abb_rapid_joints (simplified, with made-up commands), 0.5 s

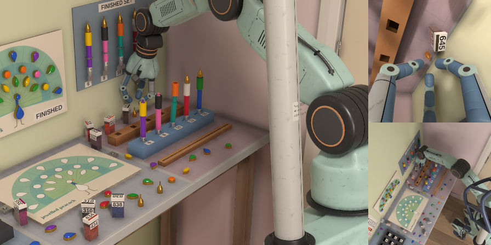R joints -3 46 62 3 47 -14, 681 48 59, 25 6 -97, 93 25 26, 23, tips 0 -20 146, 17 10 146, -17 10 146. Torso joints 209. Camera -739 886 733, 74 -53 -41, -57 -82 2
MoveAbsJ [-2.9,45.9,61.7,3.1,47.4,-13.8], v10, fine, tool0;
g_MoveTo 23.3;
Set_thumb [0.0,-19.5,146.2];
Set_index [17.1,9.7,146.5];
Set_middle [-17.3,9.7,146.5];
Set_torso [208.8];

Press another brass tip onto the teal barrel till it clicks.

MoveAbsJ [-3.0,46.5,61.8,3.4,46.4,-12.8], v20, fine, tool0;
g_MoveTo 23.5;
Set_thumb [0.0,-19.6,146.2];
Set_index [17.7,10.0,146.5];
Set_middle [-17.3,9.9,146.4];
